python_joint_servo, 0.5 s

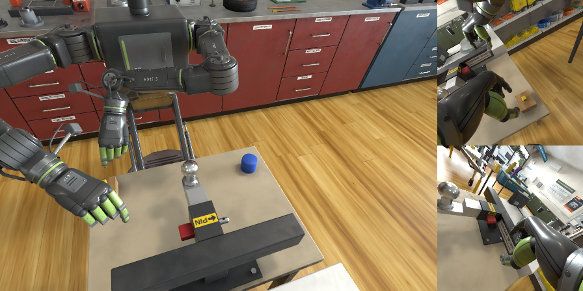R joints 92 51 -94 88 108 -34 -21, 596 -160 932, 21 23 -95, 62 72 31, 32, tips 15 14 124, 15 80 125, 6 43 74, -10 40 66, -21 39 59. L joints 92 -5 -97 108 48 -84 120, 362 -185 882, 0 -29 -96, -100 7 -2, 25, tips 15 -18 124, 15 -72 125, 6 -44 74, -10 -40 66, -21 -39 60. Torso joints 334. Base. Camera 920 -50 1427, -66 26 -70, 32 95 5
right.servo_j([1.604, 0.884, -1.637, 1.544, 1.882, -0.598, -0.366])
right.gripper.move(0.032)
right.move_thumb(0.015, 0.014, 0.124)
right.move_index(0.015, 0.080, 0.125)
right.move_middle(0.006, 0.043, 0.074)
right.move_ring(-0.010, 0.040, 0.066)
right.move_little(-0.021, 0.039, 0.059)
left.servo_j([1.610, -0.095, -1.691, 1.885, 0.845, -1.459, 2.091])
left.gripper.move(0.025)
left.move_thumb(0.015, -0.018, 0.124)
left.move_index(0.015, -0.072, 0.125)
left.move_middle(0.006, -0.044, 0.074)
left.move_ring(-0.010, -0.040, 0.066)
left.move_little(-0.021, -0.039, 0.060)
torso.move(0.334)
base.move(0.000, 0.000, 0.000)

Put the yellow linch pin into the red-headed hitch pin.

right.servo_j([1.608, 0.884, -1.637, 1.545, 1.882, -0.601, -0.363])
right.move_thumb(0.015, 0.015, 0.124)
right.move_middle(0.006, 0.043, 0.075)
left.servo_j([1.431, -0.176, -1.618, 1.711, 0.731, -1.520, 2.003])
left.gripper.move(0.021)
left.move_thumb(0.015, -0.021, 0.124)
left.move_index(0.014, -0.072, 0.125)
torso.move(0.332)
